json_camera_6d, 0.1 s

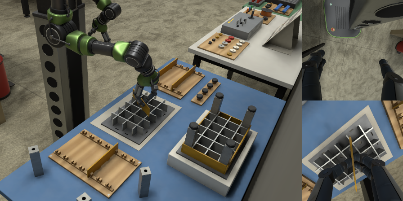R -31 5 1176, -18 81 56, -88 12 -45, 0, tips 0 -7 144, 12 7 146, -12 7 147. L -309 -331 1642, -19 76 62, -89 -40 22, 126, tips 0 75 145, 12 -74 147, -12 -74 147. Base. Camera 822, 9 -80 -60
{"right": {"position": [-0.031, 0.005, 1.176], "rotation": [0.434, 0.571, -0.697, -0.883, 0.118, -0.453], "gripper": 0.000, "thumb": [0.000, -0.007, 0.144], "index": [0.012, 0.007, 0.146], "middle": [-0.012, 0.007, 0.147]}, "left": {"position": [-0.309, -0.331, 1.642], "rotation": [-0.413, 0.510, -0.754, -0.891, -0.398, 0.219], "gripper": 0.126, "thumb": [0.000, 0.075, 0.145], "index": [0.012, -0.074, 0.147], "middle": [-0.012, -0.074, 0.147]}, "base": [0.000, 0.000, 0.000]}

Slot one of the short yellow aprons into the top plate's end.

{"right": {"position": [0.004, -0.026, 1.222], "rotation": [0.609, 0.532, -0.588, -0.773, 0.232, -0.590], "gripper": 0.000, "thumb": [0.000, 0.017, 0.130], "index": [0.012, -0.013, 0.135], "middle": [-0.012, -0.017, 0.134]}, "left": {"position": [-0.309, -0.331, 1.642], "rotation": [-0.413, 0.510, -0.755, -0.891, -0.398, 0.219], "gripper": 0.126, "thumb": [0.000, 0.075, 0.145], "index": [0.012, -0.074, 0.147], "middle": [-0.012, -0.074, 0.147]}, "base": [0.000, 0.000, 0.000]}
